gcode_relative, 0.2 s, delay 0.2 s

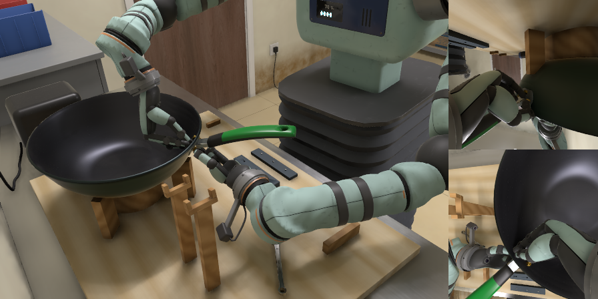R 508 -30 1016, -41 78 -46, 44 -27 -86, 0, tips 11 36 104, 18 39 104, 3 40 105. L 497 -17 1003, 35 -77 53, 63 61 47, 1, tips 15 -29 90, 15 -49 92, 6 -37 62. Base. Camera 831 484 1397, -52 -65 -56, -75 66 -7

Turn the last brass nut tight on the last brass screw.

T1 G91 G1 X0.0 Y0.0 Z0.0 A0.0 B0.0 C0.0 S0.1
T2 G91 G1 X-0.3 Y-0.5 Z-0.2 A1.4 B-4.8 C1.9 S0.0
T2 M100 (thumb) -0.1 0.4 -0.7
T2 M100 (index) -0.1 0.3 -1.4
